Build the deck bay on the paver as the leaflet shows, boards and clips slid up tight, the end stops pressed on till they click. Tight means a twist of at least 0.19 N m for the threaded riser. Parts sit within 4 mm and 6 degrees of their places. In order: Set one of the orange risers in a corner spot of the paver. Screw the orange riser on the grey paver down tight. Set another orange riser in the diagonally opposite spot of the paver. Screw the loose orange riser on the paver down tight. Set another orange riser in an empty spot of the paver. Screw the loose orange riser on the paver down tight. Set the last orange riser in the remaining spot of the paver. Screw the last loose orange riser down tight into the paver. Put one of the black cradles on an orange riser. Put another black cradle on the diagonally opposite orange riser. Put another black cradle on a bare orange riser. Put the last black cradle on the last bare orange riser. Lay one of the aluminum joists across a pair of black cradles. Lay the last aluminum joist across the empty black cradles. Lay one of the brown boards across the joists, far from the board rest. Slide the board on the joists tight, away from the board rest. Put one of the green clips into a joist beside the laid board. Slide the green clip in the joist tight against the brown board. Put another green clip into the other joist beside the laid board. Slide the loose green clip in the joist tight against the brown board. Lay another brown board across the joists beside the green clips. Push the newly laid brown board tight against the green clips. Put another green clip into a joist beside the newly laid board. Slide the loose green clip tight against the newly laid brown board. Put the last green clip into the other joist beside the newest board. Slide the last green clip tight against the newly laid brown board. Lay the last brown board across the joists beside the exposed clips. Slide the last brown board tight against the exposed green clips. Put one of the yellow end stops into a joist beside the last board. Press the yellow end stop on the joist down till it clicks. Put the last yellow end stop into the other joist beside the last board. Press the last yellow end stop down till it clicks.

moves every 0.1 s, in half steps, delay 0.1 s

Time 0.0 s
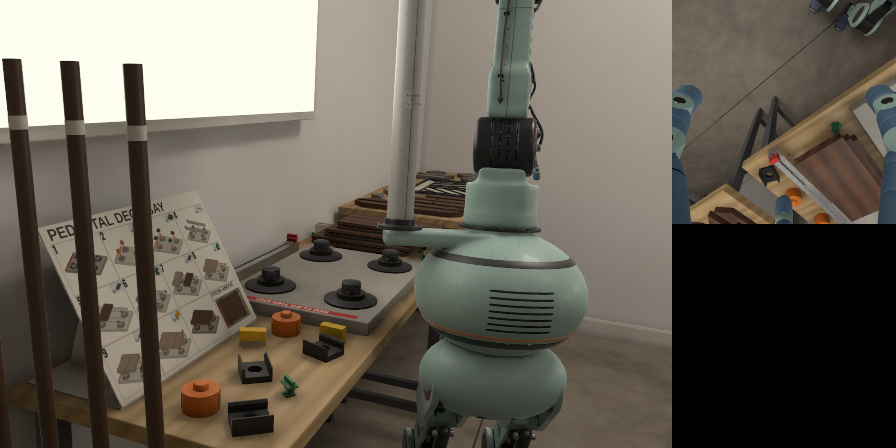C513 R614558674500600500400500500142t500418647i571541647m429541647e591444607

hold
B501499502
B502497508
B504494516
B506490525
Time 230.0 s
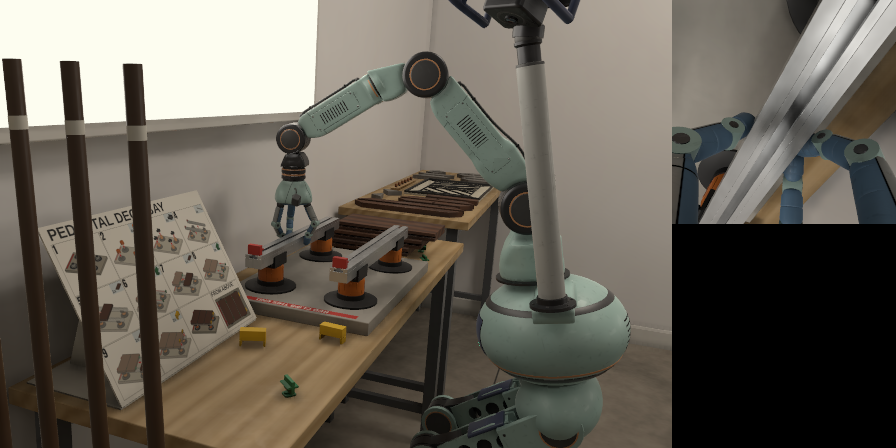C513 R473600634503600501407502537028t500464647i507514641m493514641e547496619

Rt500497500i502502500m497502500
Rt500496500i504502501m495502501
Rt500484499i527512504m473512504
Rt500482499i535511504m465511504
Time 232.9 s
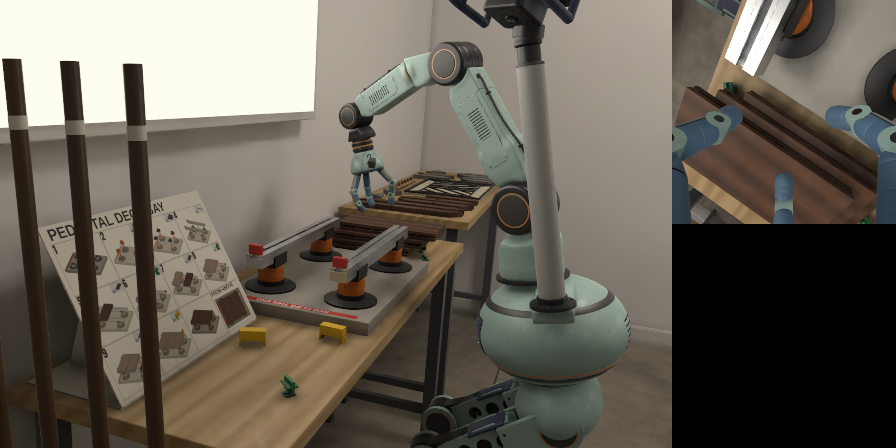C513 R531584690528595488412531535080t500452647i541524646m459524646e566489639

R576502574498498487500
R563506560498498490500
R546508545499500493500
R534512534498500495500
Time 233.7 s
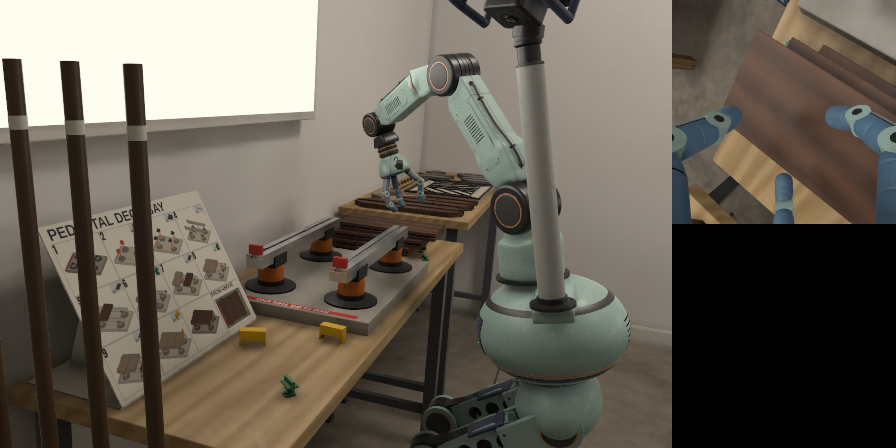C513 R552589709538591485415540534080t500452647i541524646m459524646e567494650

hold
hold
Rt500497501i503502501m497502501
Rt500481501i517510501m483510501
Rt500459494i536521494m463521494
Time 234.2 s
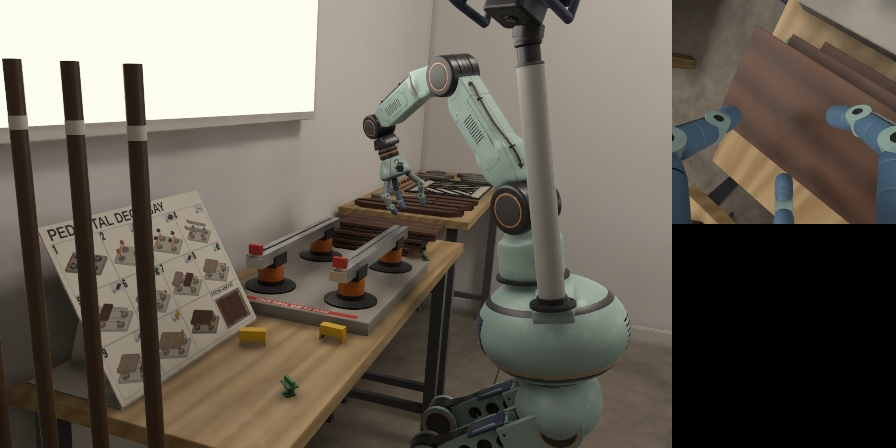C513 R552589709538592485415540534090t500447648i546526647m454526648e567494650

Rt500448484i546527484m453527484
Rt500459481i539522481m461522481
Rt500478485i523513485m478513485
Rt500491492
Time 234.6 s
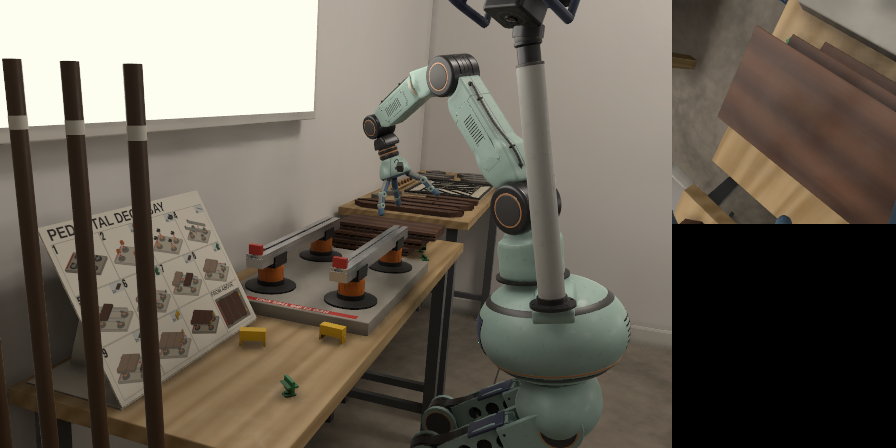C513 R552589709538592485415540534142t500399634i593553631m407553632e567494650

hold
hold
hold
hold
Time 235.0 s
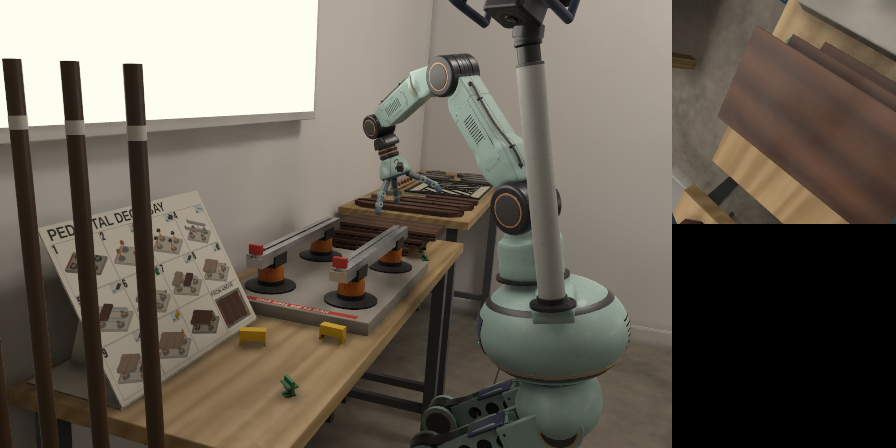C513 R552589709538592485415540534142t500391627i595555629m405555629e567494650

R498522499t500512510i488494509m511493509
R498544499500498500500
R498546499t500511509i489494508m510494508
R500538500t500507504i493496504m508496504
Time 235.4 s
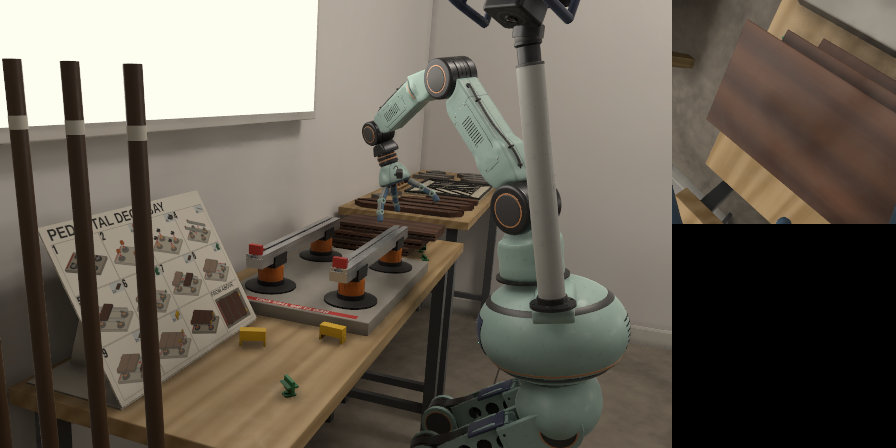C513 R551596709538591486415541533142t500402636i585549637m415549637e566496652

R500536500t500502502i498499501m502499501
R500532500
R500520500t500499500
hold
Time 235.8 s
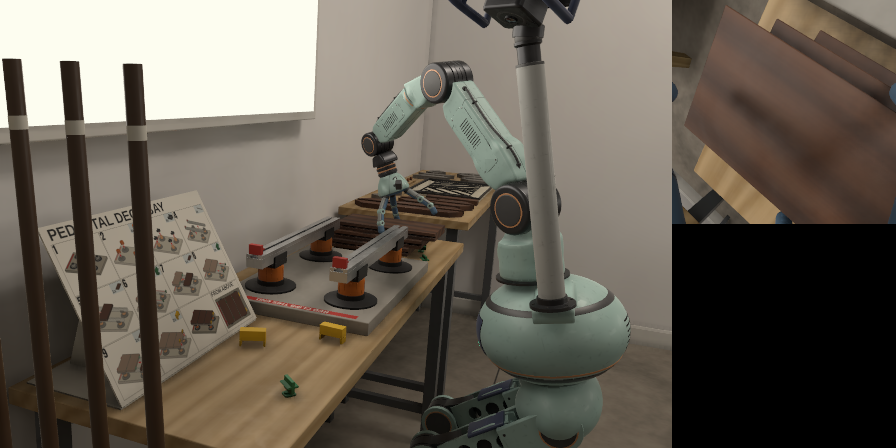C513 R551603709538591486415540533142t500404638i582548638m417548638e564499654

hold
hold
Rt500514508i490494507m511494508
hold
Rt500512507i490494507m511494507
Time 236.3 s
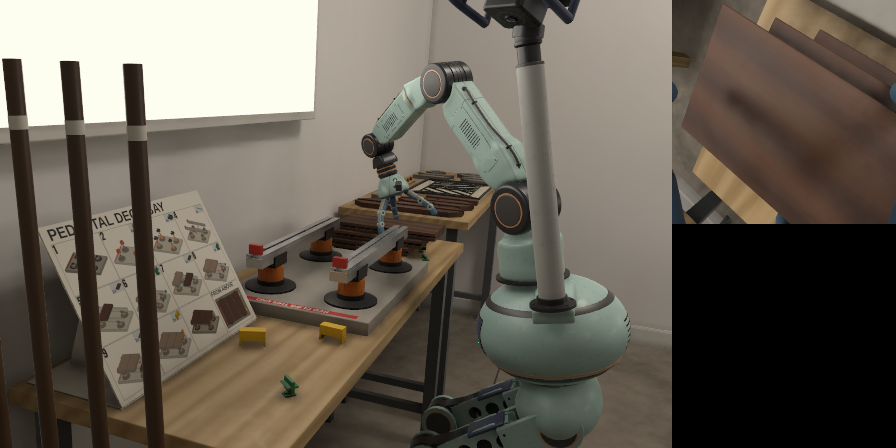C513 R551603709538592486415540533142t500410642i579546641m421546641e564499654

Rt500507503i502501499m501500500
R500500500t500505501m500501499
Rt500505500
Rt500504500
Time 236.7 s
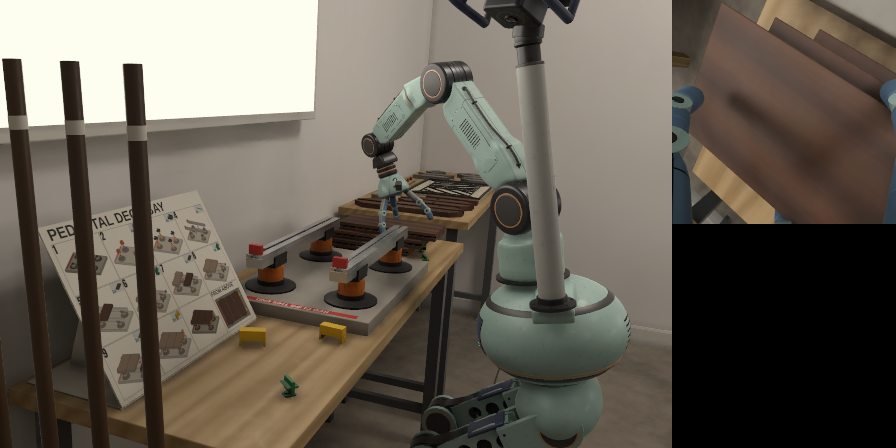C513 R551603709538592486415540533142t500421647i580545641m422544642e564499654

Rt500504500
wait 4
Rt500493500i493497504m506497503
Rt500505503i478488509m521488508
Rt500522505i461478510m539478509
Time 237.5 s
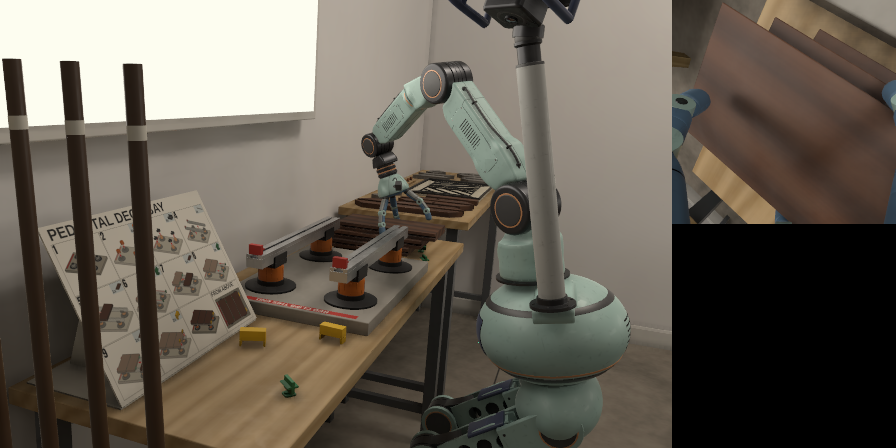C513 R551603709538592486415540533142t500423648i577544642m424542643e564499654

Rt500535503i448471506m552472505
Rt500528501i449474505m551475504
Ri449480504m551480503
Rt500505500
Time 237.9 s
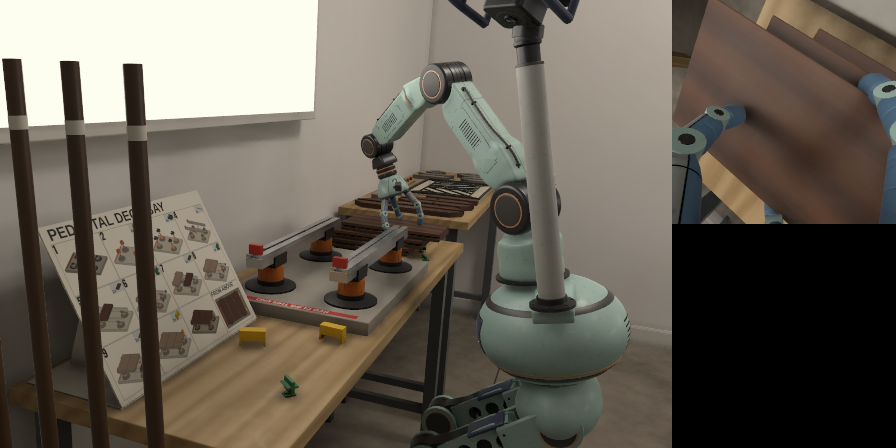C513 R551603709538591486415541533117t500458651i574527645m427526646e564499654

Ri449486503
hold
hold
hold
hold
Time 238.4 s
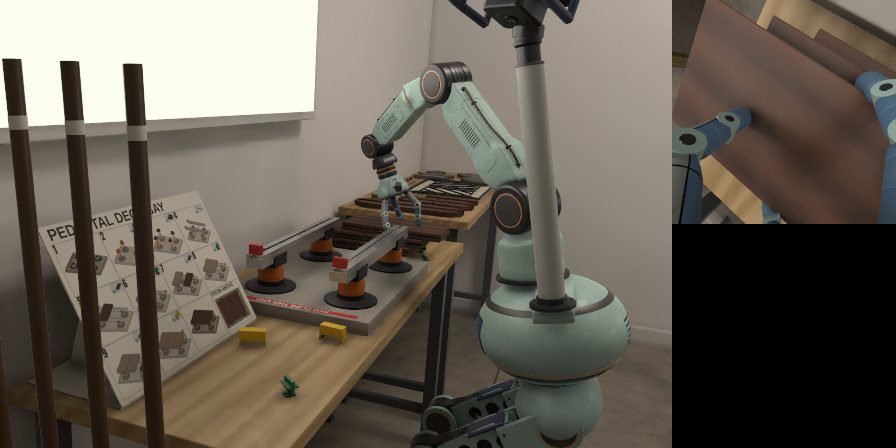C513 R551603709538591485415541533115t500459651i574526645m427525646e564499654

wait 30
R498466499
R498434495
R491406479
R478390461
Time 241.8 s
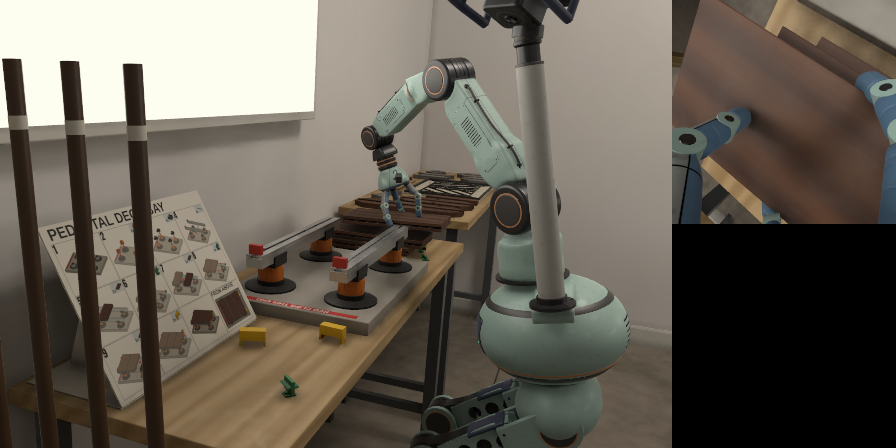C513 R551592707538591486415541533115t500459651i574526645m427525646e566494649

R465408434
R454426412
R446450397
R444472391
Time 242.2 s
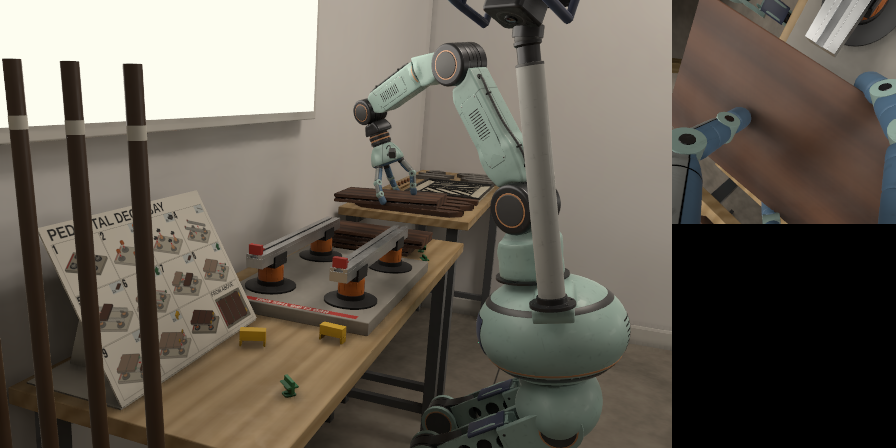C513 R541576689538591486415541533115t500459651i574526645m427525646e569486636

R443488389497500501500
R441492385
R443494389
R444494387
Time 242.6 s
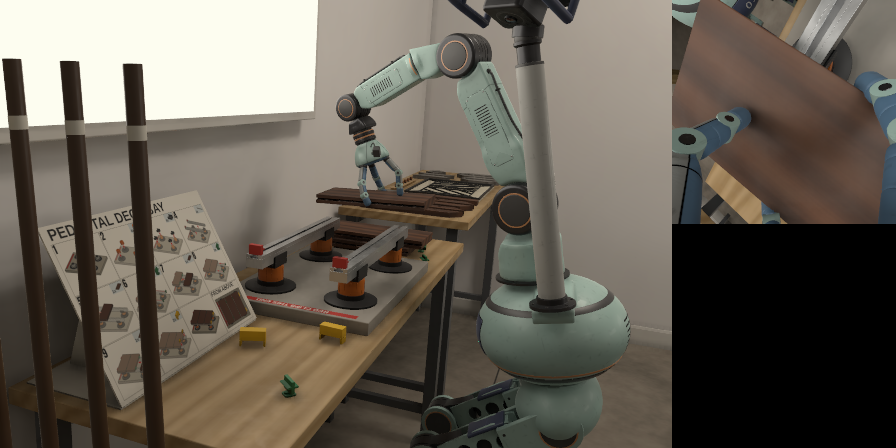C513 R529575664539591486415541533115t500459651i574526645m427525646e569483626

R443492386
R441492385
R440492387
R442492388
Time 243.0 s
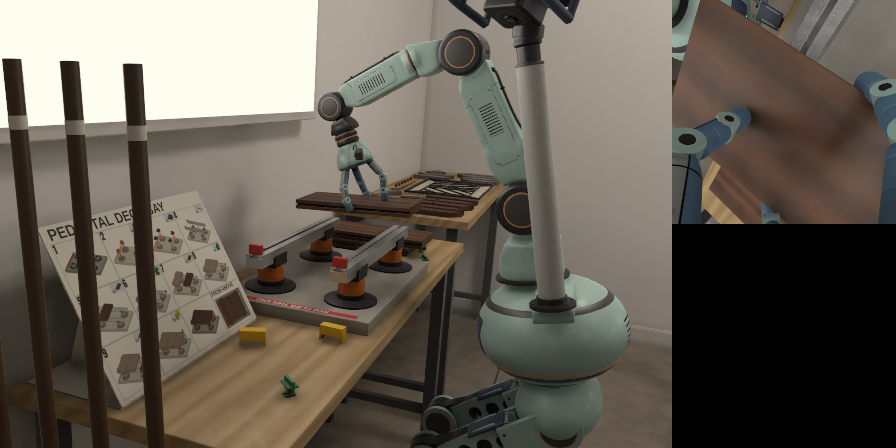C513 R516574639539591486415541533115t500459651i574526645m427525646e567483620

R442494388
R441494390
R441494390
R443496393
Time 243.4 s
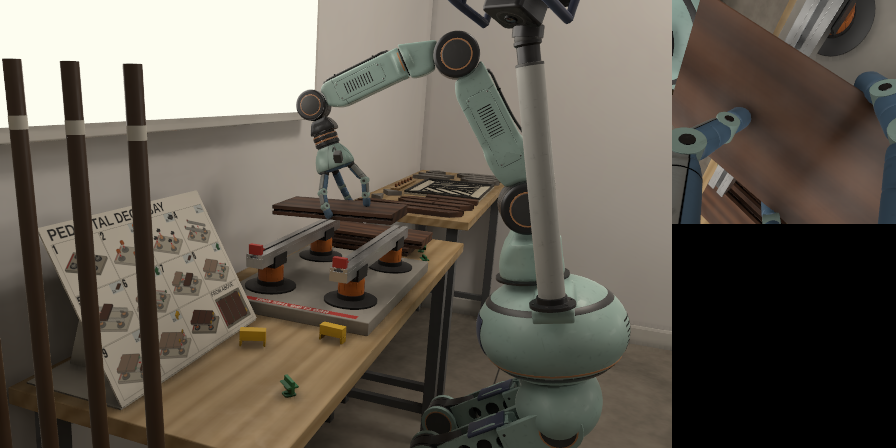C513 R504574615539591486415541533115t500459651i574526645m427525646e561485614

R453498410497502501500
R462502426
R470506446
R477510458
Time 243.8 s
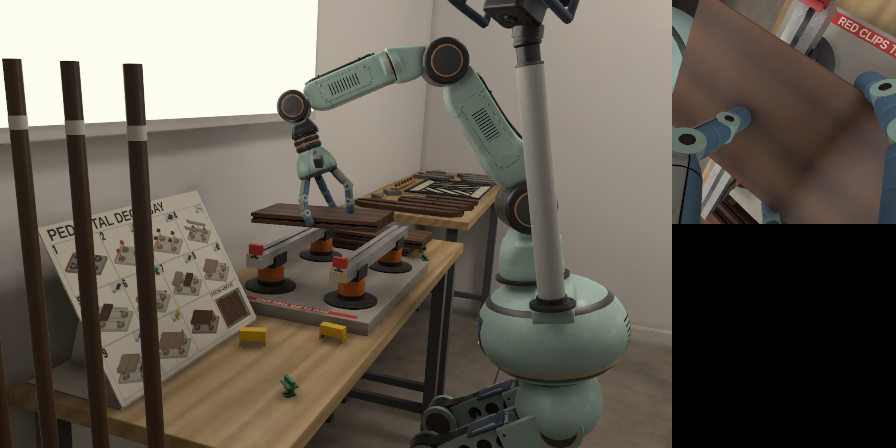C513 R495575598539591486415542533115t500459651i574526645m427525646e553490610

R486518475
R493524487
R496514498
hold
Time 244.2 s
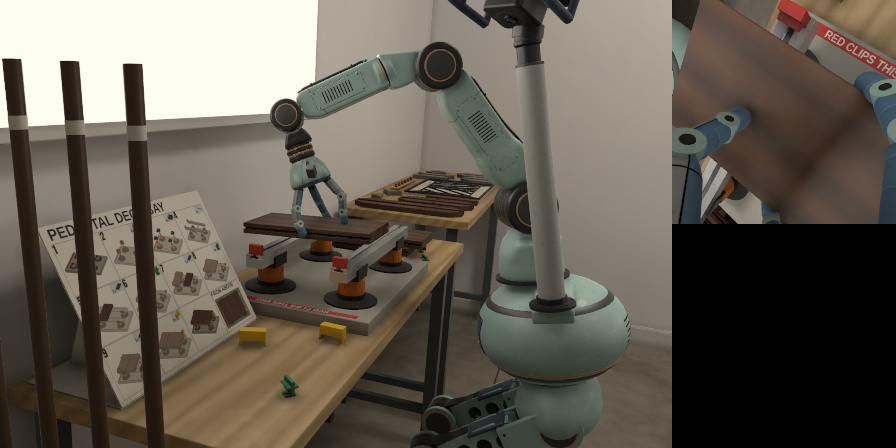C513 R493580594539591485415542533115t500459651i574526645m427524646e550492608

R499496502
R500494500
R500496500503500504500
R503510499502500505500
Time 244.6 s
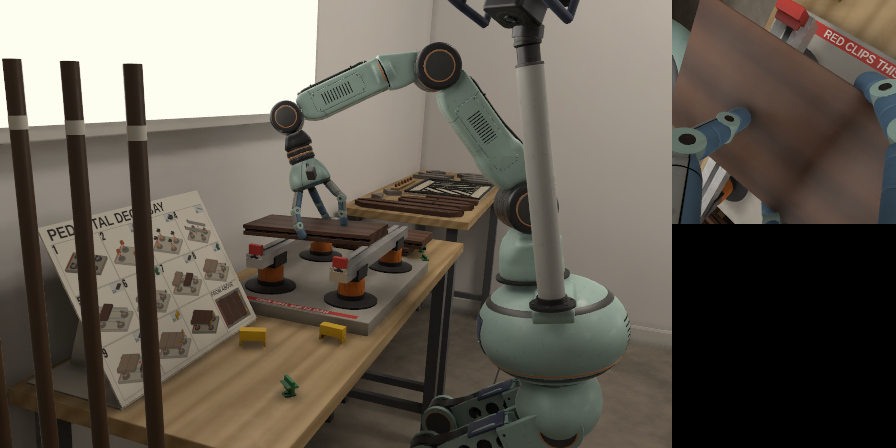C513 R493581594538591485415541533115t500459651i574526645m427524646e551491608

R504522500501500507500
R504522500
R503516499
R502514501501500503500
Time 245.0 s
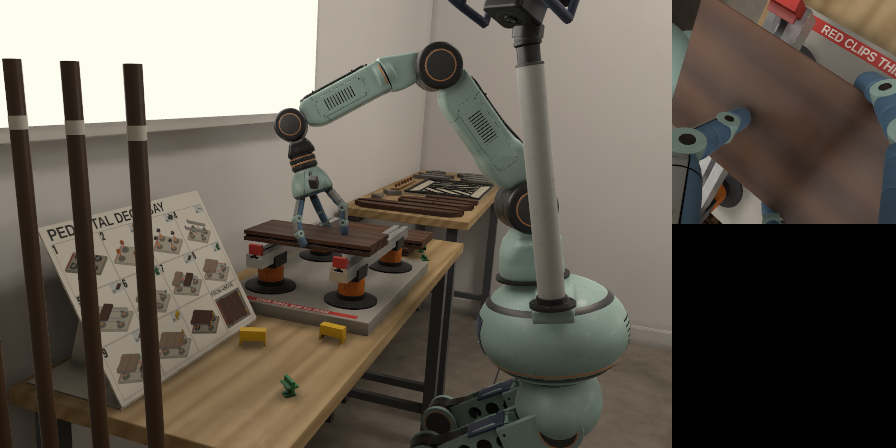C513 R494587594536592486414539533115t500459651i574526645m427524646e551492608

R500512500
R500510500
R500510500
hold
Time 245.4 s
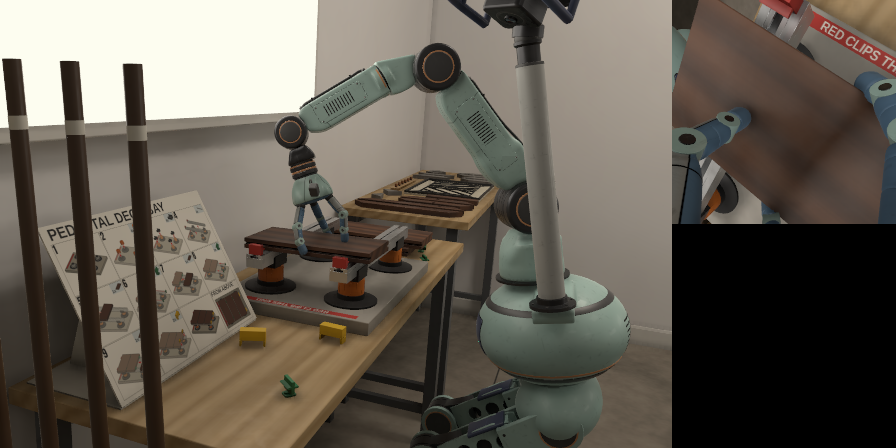C513 R494590594536592486414539533115t500459651i574526645m427524646e549492608

R502502501
R500496500
hold
hold
R499498502
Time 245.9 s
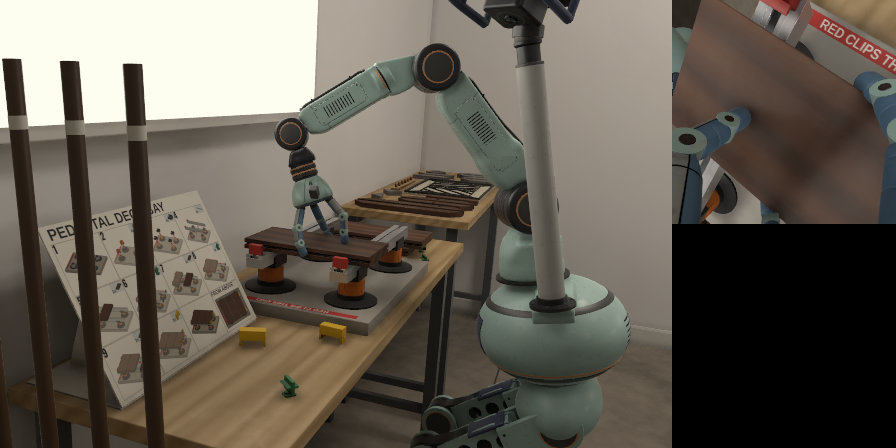C513 R494591594535592486414538534115t500458651i574525645m427523646e549492608

R499502502
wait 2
R503506499t500499501i451486503m550488503
Rt500487500i463493505m538495505
Rt500466496i488508503m513510503
Rt500454489i506519495m494522495
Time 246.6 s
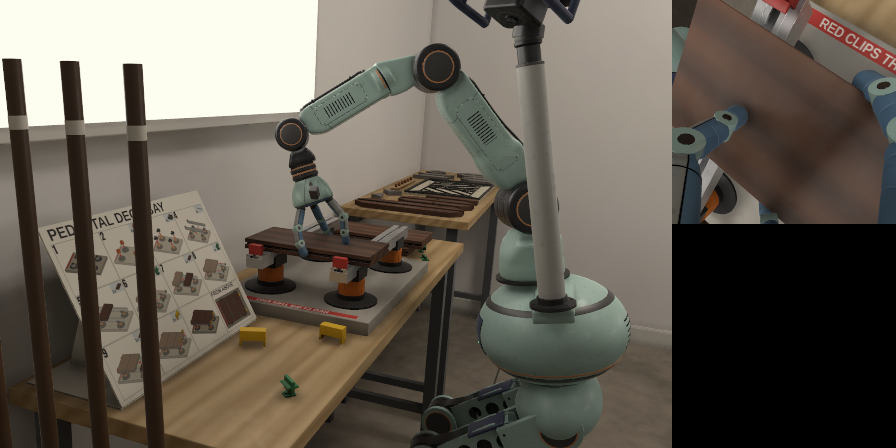C513 R494591594535593486414538534125t500445651i574525645m426523645e549492608

Rt500463489i510522493m490524493
Rt500478491i510520492m489522491
Rt500490495i508514493m492515492
Ri501505497m498506497
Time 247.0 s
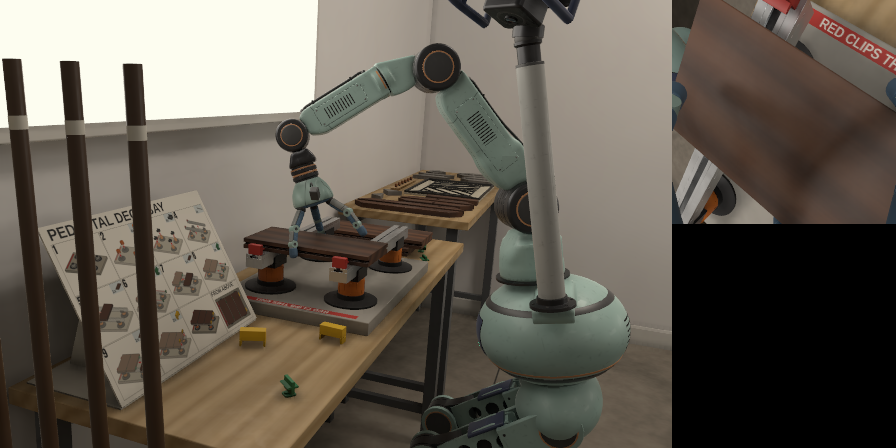C513 R494591594535593486414538534142t500407640i585549637m416549637e549492608

Ri498499501m502500501
Rm503496502
Rm502497502
Ri499499501
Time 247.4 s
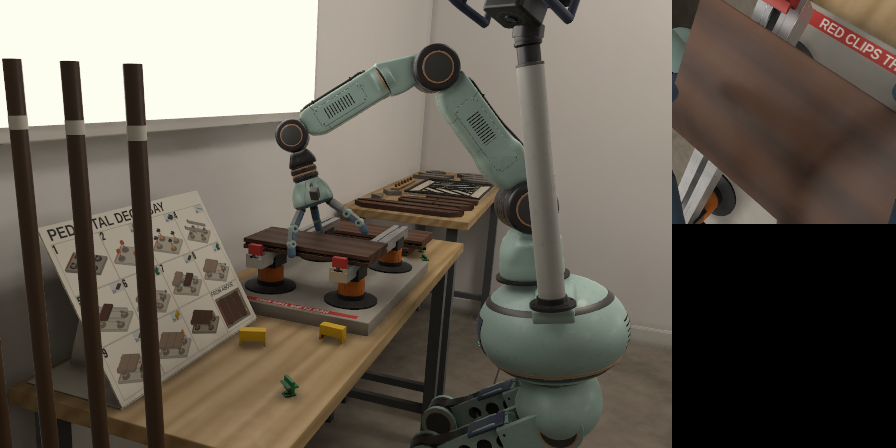C513 R495591594535593486414538533142t500405639i583548638m417548638e549492608

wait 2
R505492498494500503500
R513484498487500507500
R516480499485502508500
R515480497486500506500
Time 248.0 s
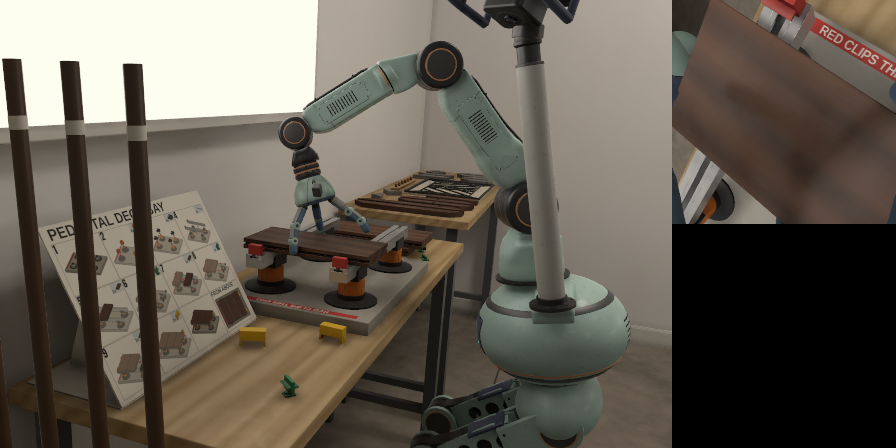C513 R496589593532593480413537531142t500405639i582548638m417548638e554489610

R510484494486500504500
R505490491489500503500
R500494487
R496498482497500501500
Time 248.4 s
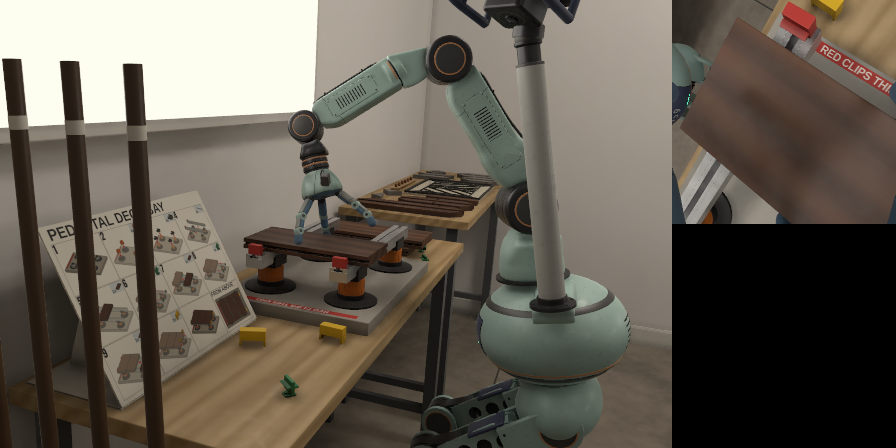C513 R498586592529591472411537528142t500405639i582548638m417548638e557487610

R494500481
R493500483m504499502
R495500488
Rm506498504
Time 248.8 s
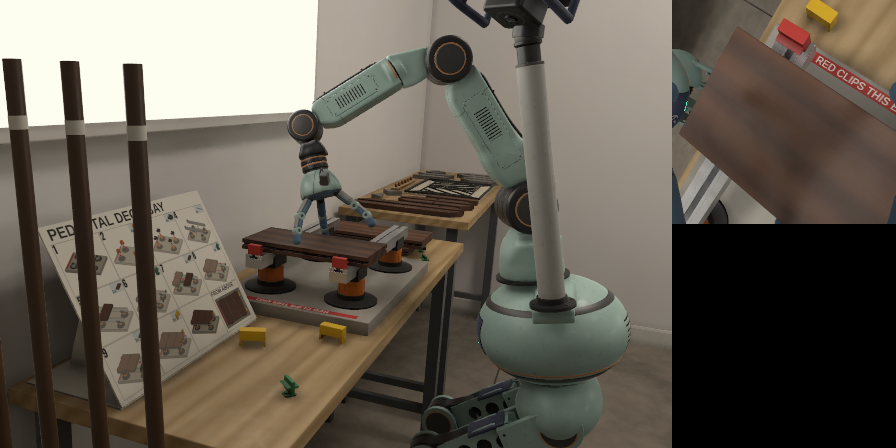C513 R497586588529591471411537528142t500405639i582548638m414548636e556488610

Rm506498504
Rm506498503
Rm506499503
hold
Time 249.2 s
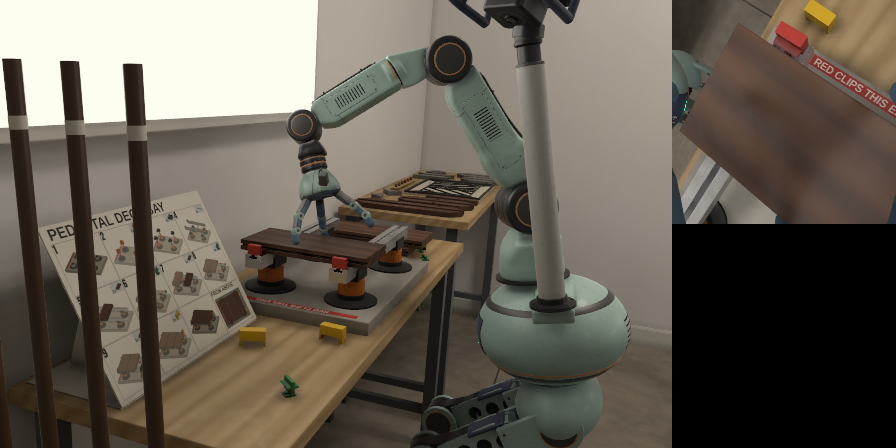C513 R497586588529591471411537528142t500405639i582548638m418547638e556488610

hold
hold
hold
Rm502499501
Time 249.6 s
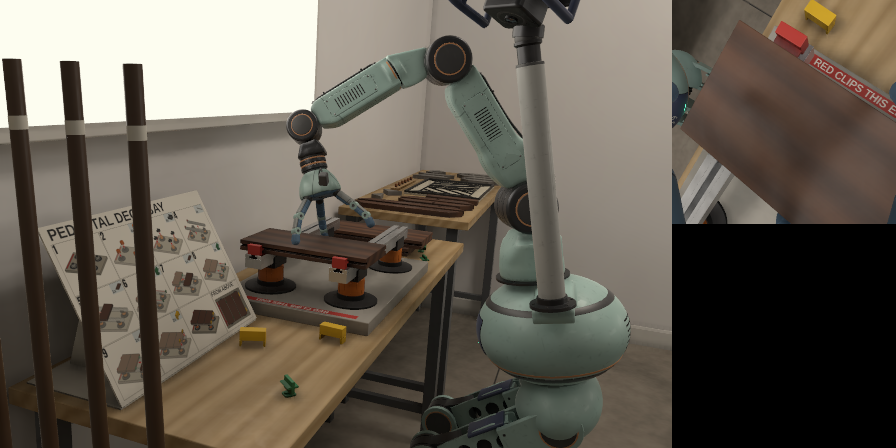C513 R497586588529591471411537528142t500405639i582548638m420547639e556488610

R498500499m501499501
R497500496
R495500493
R493500492m501500500
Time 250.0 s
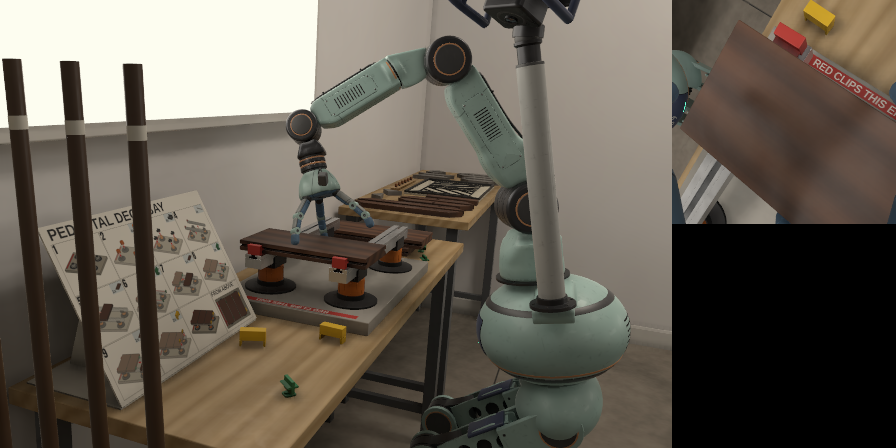C513 R496586587529591471411537528142t500405639i582548638m418547639e555488609

R493500492m501501500
R493500492
R493500492
hold
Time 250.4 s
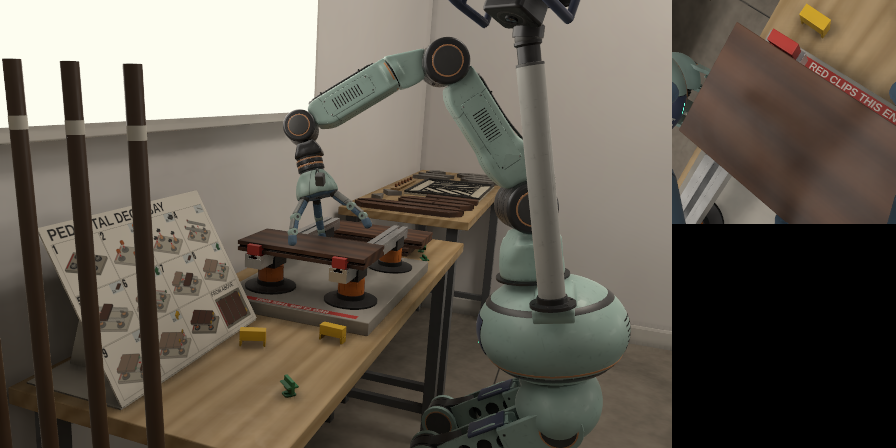C513 R495586585529591471411537528142t500405639i582548638m417547638e554489609

hold
hold
hold
R503496506502500501500m503501502
R505490512506498501500
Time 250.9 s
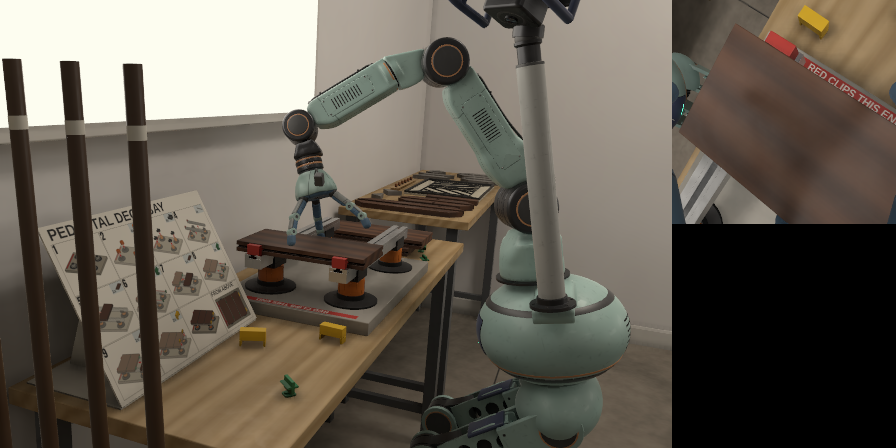C513 R495586585529591471411537528142t500405639i582548638m417548638e555489609

R504478509514498503500m501500501
R503466504522498505500m499499499
R503462499524498506500
R501468498520498504500
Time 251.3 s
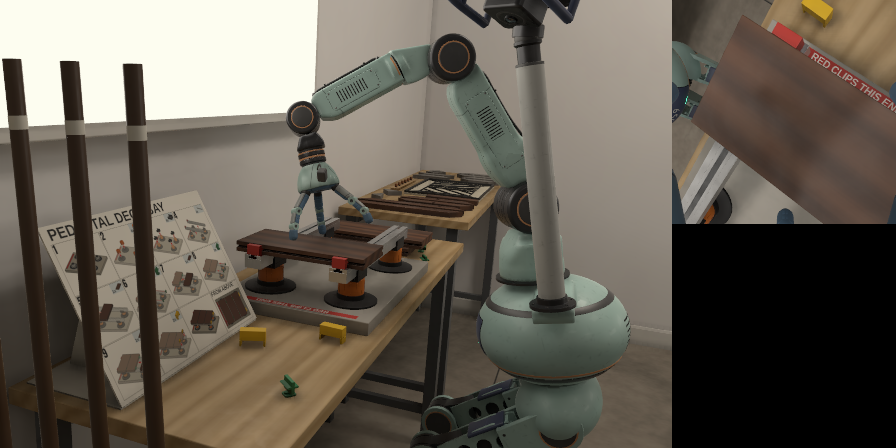C513 R495580587526595483410530531142t500405639i582548638m419548639e559486607

R500482500511498501500
hold
hold
hold
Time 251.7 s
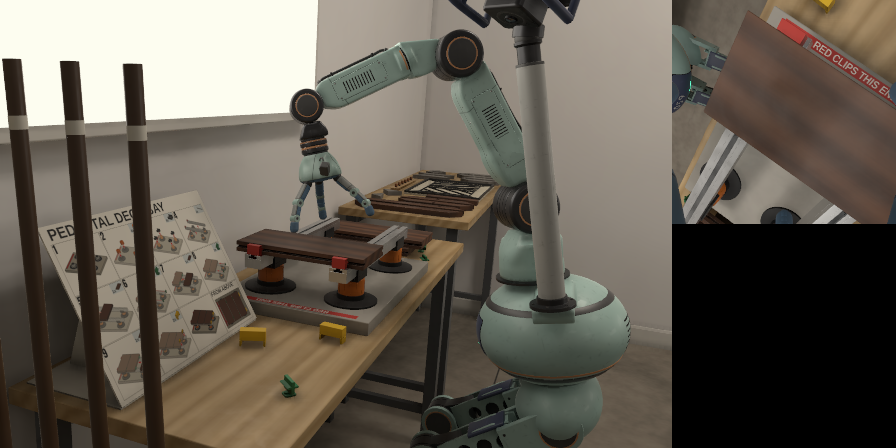C513 R495577587525596490409527532142t500405639i582548638m418547639e560485606

Rt500501500
Rt500504503i497498503m503498503
Rt500508506i493496506m507496506
Rt500511507i490494507m510494507
Rt500510505i491495506m509495506
Rt500506503
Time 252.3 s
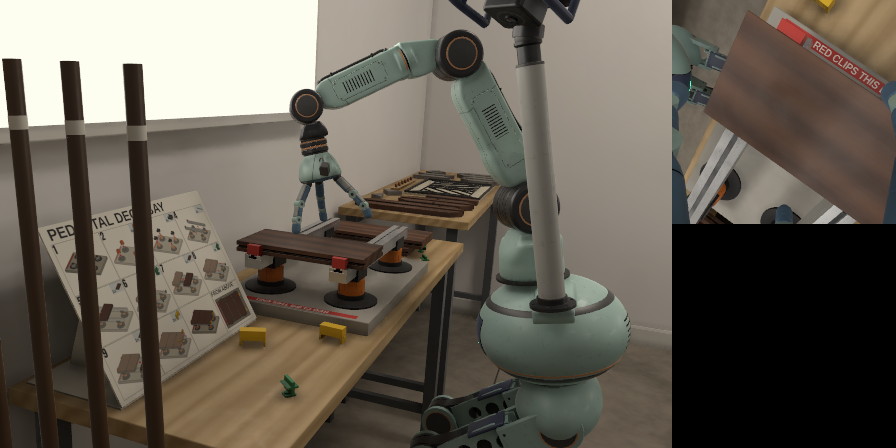C513 R495577588525596490409527532142t500414645i575544644m425543644e560485606

Ri497498502
hold
hold
R499502477498488504500t500512500i489494500m510494500
